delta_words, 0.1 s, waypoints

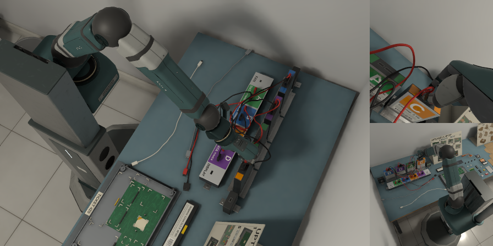R 103 1255 490, 7 100 -4, 85 -8 -52, 0, tips 15 37 124, 16 55 126, 7 45 62. Base. Camera 1431, -7 89 45, 100 7 0

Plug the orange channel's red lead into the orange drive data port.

R right 1 down 2 away 1 tipnear 1 ccw 1 tipleft 1 open 1t504520492i504480491m500500501 B501500500
